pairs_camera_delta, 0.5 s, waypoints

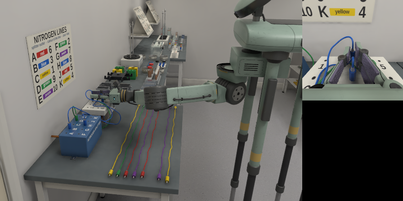R -303 -28 1482, -99 -2 13, 13 -39 91, 12. Base. Camera 1443, 1 -92 -38

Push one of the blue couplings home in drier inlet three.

position x=-1 y=+30 z=+12 rotation rx=-0.3 ry=+0.1 rz=-0.3 grip=-12 | base forward=+0 left=+0 turn_left=+0.0
